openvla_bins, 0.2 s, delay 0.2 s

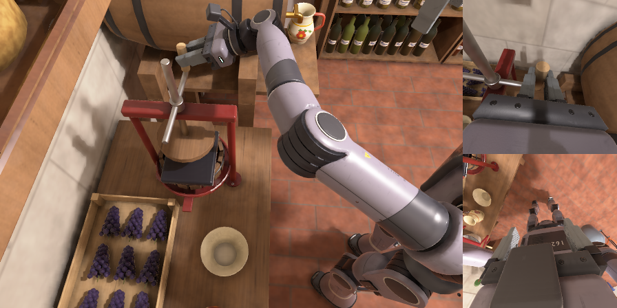R 360 -249 517, 2 47 88, 76 -58 29, 94. L -111 -230 704, -89 11 45, 13 -87 47, 22. Camera 987, -2 -47 -88

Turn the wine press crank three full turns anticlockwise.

128 128 128 128 128 128 255 128 128 128 128 128 128 147
